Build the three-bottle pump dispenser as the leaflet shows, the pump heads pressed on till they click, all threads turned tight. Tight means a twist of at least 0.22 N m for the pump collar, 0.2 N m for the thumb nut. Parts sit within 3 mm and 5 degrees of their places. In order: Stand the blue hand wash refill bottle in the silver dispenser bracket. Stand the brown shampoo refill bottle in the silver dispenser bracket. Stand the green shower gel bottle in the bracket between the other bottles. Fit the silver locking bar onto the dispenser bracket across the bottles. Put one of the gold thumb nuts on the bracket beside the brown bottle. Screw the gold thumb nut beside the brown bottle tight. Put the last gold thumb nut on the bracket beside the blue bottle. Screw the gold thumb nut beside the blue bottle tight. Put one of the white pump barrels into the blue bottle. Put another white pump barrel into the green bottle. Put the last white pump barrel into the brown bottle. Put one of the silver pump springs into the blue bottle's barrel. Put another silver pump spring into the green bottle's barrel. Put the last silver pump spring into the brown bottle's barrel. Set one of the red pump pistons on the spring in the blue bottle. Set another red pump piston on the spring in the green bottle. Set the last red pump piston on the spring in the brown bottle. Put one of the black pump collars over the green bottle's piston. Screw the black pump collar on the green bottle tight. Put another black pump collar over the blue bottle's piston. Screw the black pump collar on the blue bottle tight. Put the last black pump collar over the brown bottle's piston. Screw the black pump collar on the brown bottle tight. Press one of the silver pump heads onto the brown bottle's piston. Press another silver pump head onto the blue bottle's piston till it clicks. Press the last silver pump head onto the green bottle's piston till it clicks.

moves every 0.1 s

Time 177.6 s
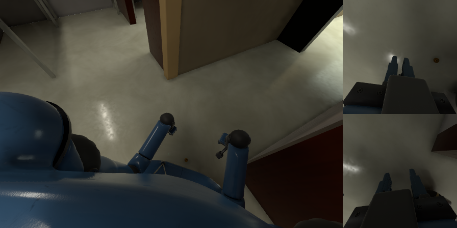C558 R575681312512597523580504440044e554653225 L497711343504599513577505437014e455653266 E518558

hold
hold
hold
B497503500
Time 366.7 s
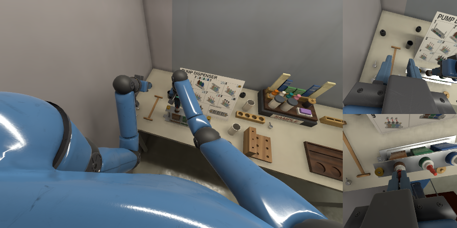C558 R510671371500600499595500469008e534620296 L466635382520571568596500473038e453650285 E518558

R501508500
R501508500
R500508499
R500508499
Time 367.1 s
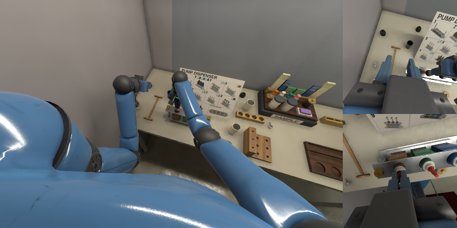C558 R510673372500600499595500469008e534620296 L466635382520571568596500473038e453650285 E518558

hold
R501509500
hold
hold
R500501502500500500500
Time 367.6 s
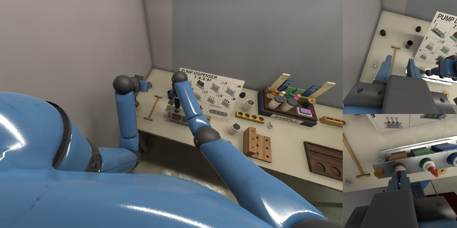C558 R510673372500600500595500469008e534620297 L466635382520571568596500473038e453650286 E518558

hold
R500501501
hold
hold
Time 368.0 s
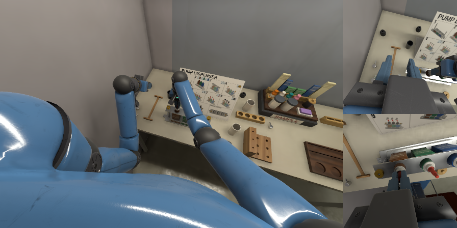C558 R510673371500600500595500469008e534620296 L466635381520571568596500473038e453650285 E518558

R500499500
hold
hold
R500500500
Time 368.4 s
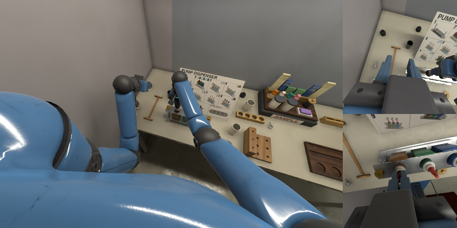C558 R510673371500600500595500469008e534620295 L466635381520571568596500473038e453650285 E518558

hold
R500500499500500500516
hold
hold
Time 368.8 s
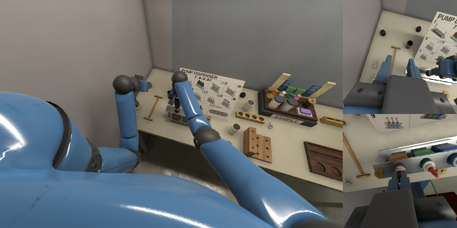C558 R510673371500600500595500469008e534620296 L466635381520571568596500473038e453650285 E518558

hold
hold
R500499500
hold
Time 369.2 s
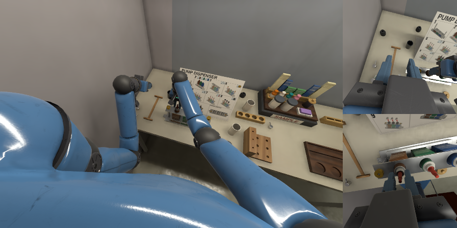C558 R510673371500600500595500469024e534620296 L466635381520571568596500473038e453650285 E518558

R500489500
R502475499500499500500
R515468499501496501500
R532471499502492501536
